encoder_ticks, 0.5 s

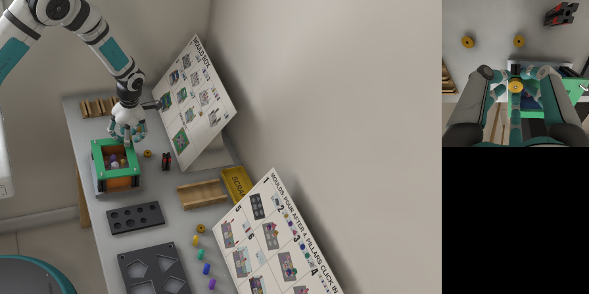R joints -21 41 109 0 30 167, 526 183 103, 0 0 -100, -82 -57 0, 38, tips 0 -26 146, 27 -8 146, 18 22 146, -15 23 146, -26 -8 147. Torso joints 780. Base. Camera 204 -952 1335, 36 60 -72, 92 -36 15
1805,2519,3283,2046,2390,3944,38,0,-26,146,27,-8,146,18,22,146,-15,23,146,-26,-8,147,780,0,0,2048

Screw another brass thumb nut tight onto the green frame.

1799,2484,3282,2045,2427,3850,38,0,-27,147,26,-8,147,16,23,147,-16,22,147,-27,-9,147,780,0,0,2048
